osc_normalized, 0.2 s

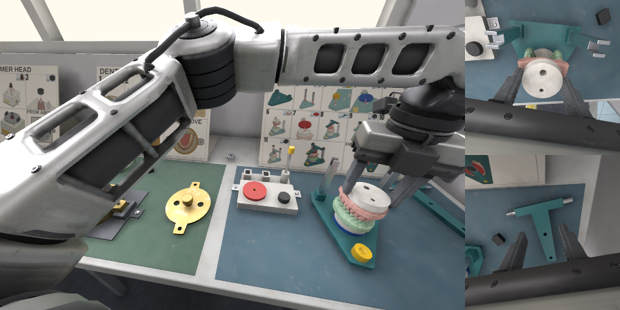R 574 -292 69, 0 0 -100, 44 -90 0, 50. L 404 -112 108, 0 0 -100, -3 -100 0, 59. Base. Camera 121 36 328, 75 33 -57, 40 -91 0

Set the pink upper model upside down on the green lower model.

[0.000, 0.000, 0.000, 0.000, 0.000, 0.000, 0.09, 0.002, -0.001, 0.003, 0.000, 0.000, 0.000, 0.10, 0.000, 0.000, 0.000]
